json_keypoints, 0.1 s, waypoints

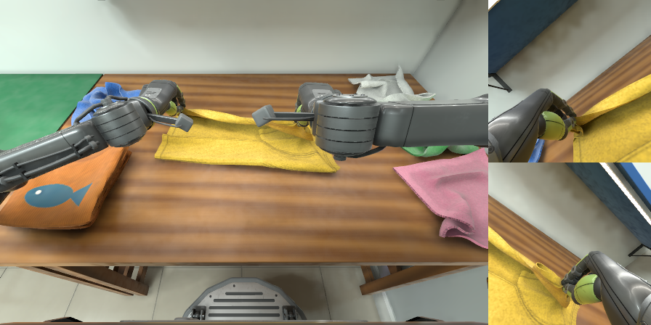R 467 -128 88, 39 -4 -92, 91 -10 39, 0, tips 15 42 124, 22 50 126, 5 50 126, -12 47 122, -27 49 109. L 560 175 48, 52 -6 -85, -85 9 -53, 0, tips 18 -50 121, 21 -60 127, 3 -48 124, -12 -47 122, -28 -49 109. Base. Head 0 52. Camera 97 0 399, 62 0 -78, 0 -100 0
{"right": {"points": [420.0, -122.9, 198.0, 457.8, -127.1, 83.7, 476.1, -129.0, 91.6], "thumb": [14.5, 42.2, 123.6], "index": [22.2, 50.1, 125.6], "middle": [5.3, 50.3, 125.6], "ring": [-12.4, 47.1, 121.8], "little": [-27.2, 48.8, 109.2]}, "left": {"points": [497.0, 182.1, 149.7, 551.1, 175.9, 42.4, 568.0, 174.0, 52.9], "thumb": [18.0, -49.7, 121.0], "index": [21.5, -60.2, 127.2], "middle": [3.0, -48.4, 123.5], "ring": [-12.3, -47.1, 121.7], "little": [-27.6, -48.9, 109.5]}, "base": [0.0, 0.0, 0.000], "head": [-0.001, 0.899]}

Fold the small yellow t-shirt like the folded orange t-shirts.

{"right": {"points": [401.4, -121.1, 178.8, 436.9, -124.7, 63.8, 455.8, -126.9, 71.5], "thumb": [20.5, 79.9, 100.9], "index": [17.9, 25.9, 112.6], "middle": [5.1, 38.2, 118.7], "ring": [-12.4, 47.8, 121.8], "little": [-27.1, 49.5, 109.2]}, "left": {"points": [478.9, 185.3, 137.6, 541.2, 177.6, 34.8, 557.2, 175.9, 46.6], "thumb": [20.6, -78.3, 102.9], "index": [19.7, -31.7, 114.4], "middle": [4.7, -40.8, 119.1], "ring": [-12.3, -47.9, 121.7], "little": [-27.5, -48.8, 109.5]}, "base": [-0.2, 0.0, 0.000], "head": [0.001, 0.899]}
